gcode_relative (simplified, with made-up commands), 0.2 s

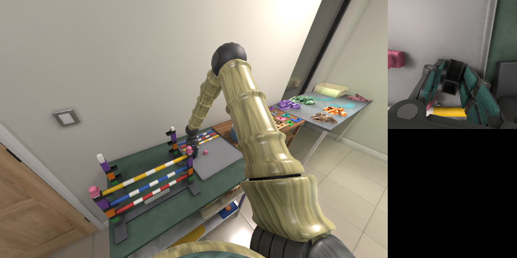R 726 -385 27, 0 0 -100, 23 97 0, 39. Base. Camera 126 -45 745, 71 -42 -57, -51 -86 0

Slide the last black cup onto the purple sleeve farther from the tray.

G91 G1 X0.0 Y0.0 Z0.0 A0.0 B0.0 C0.0 S20.0
